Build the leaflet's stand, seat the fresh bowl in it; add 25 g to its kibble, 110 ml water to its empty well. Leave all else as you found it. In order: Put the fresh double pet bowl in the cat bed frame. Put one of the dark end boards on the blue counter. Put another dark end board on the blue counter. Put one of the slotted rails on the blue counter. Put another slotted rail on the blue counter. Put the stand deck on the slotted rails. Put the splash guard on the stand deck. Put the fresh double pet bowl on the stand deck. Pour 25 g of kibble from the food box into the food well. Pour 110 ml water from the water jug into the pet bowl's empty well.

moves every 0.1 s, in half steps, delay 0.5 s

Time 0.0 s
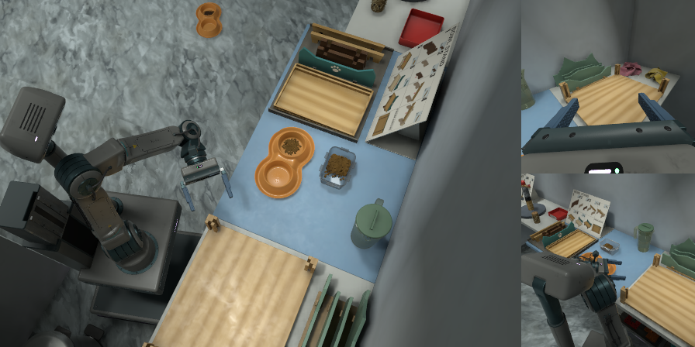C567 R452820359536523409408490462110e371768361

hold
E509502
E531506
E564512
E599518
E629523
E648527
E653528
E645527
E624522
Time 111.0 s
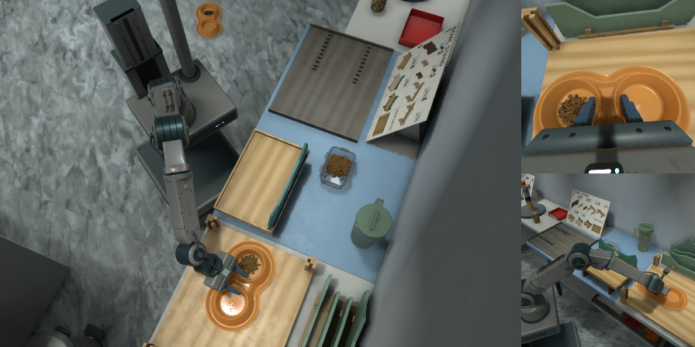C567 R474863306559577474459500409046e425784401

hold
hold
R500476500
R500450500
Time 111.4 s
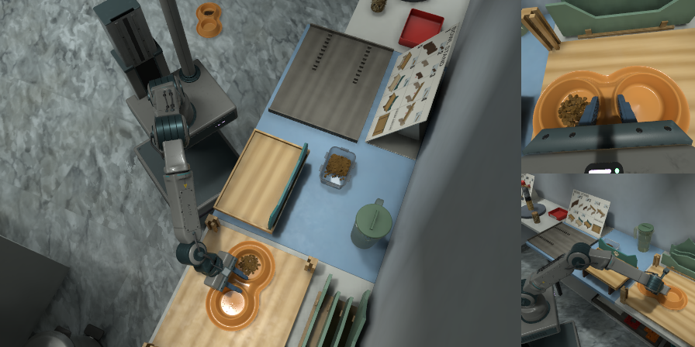C567 R474863306559577474459500409034e425783401

R501426502
R500420504
R500416504
R500414509
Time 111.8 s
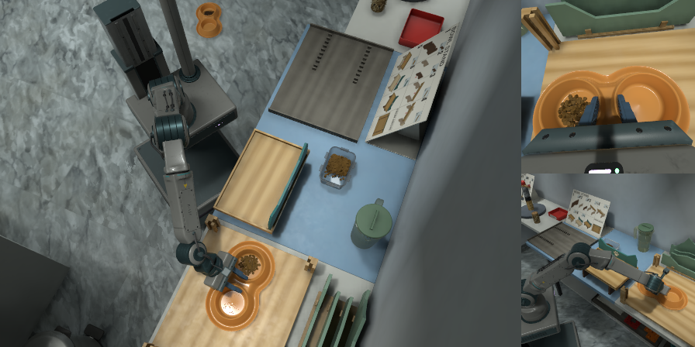C567 R474862306559577474459500409034e425783401

R504408516
R505402525
R507398540
R509404557
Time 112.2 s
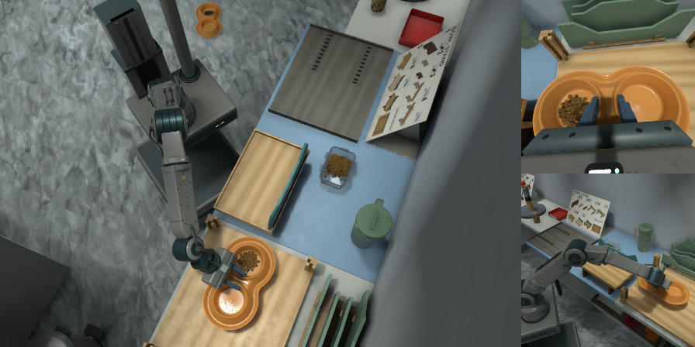C567 R474847307559577474459500409034e425778406

R513416575
R517428590
R518446600
R519460609500500500500
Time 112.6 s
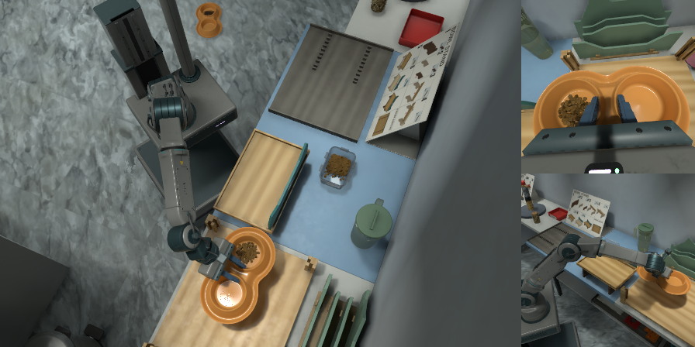C567 R475828311559577474459500409034e425771413

R521474613
R520482615
R521492614
R520498615
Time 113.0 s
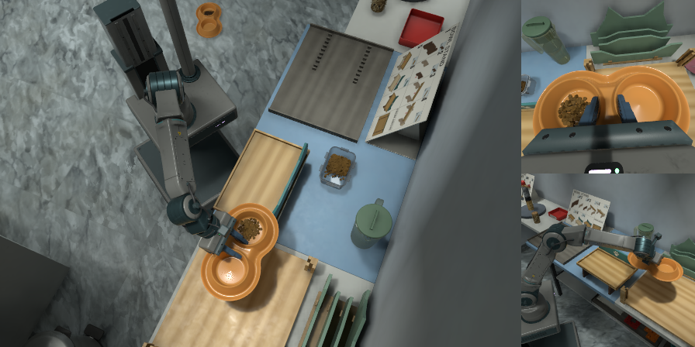C567 R478813328559576474459500409034e423760429

R520506615
R519512614
R520522613
R520534608
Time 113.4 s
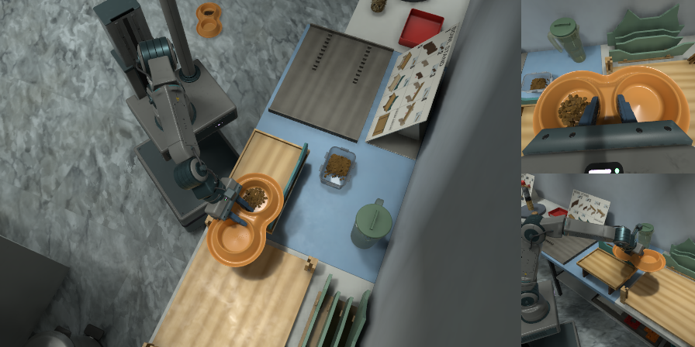C567 R482809351559576473459500409034e417751448

R518552600
R515570586
R512588565502500499500
R508594542
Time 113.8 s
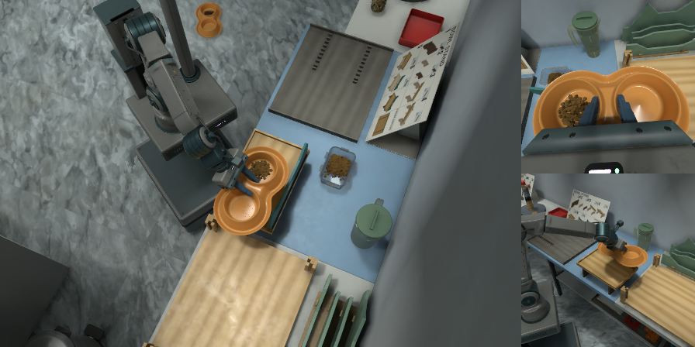C567 R486812374559576473459499409034e408747464

R504584519
R499562507
R498534501
hold
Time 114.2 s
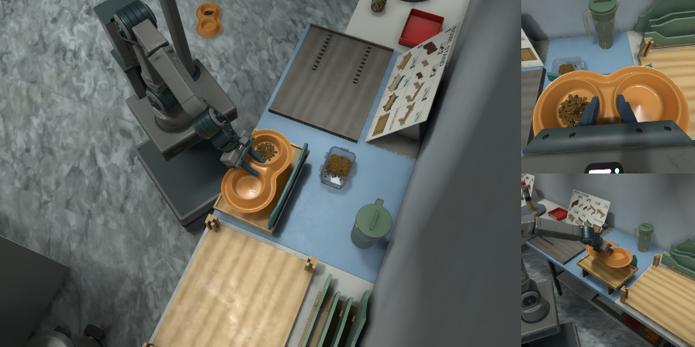C567 R489825391559576473459500409034e403746470

hold
hold
hold
hold
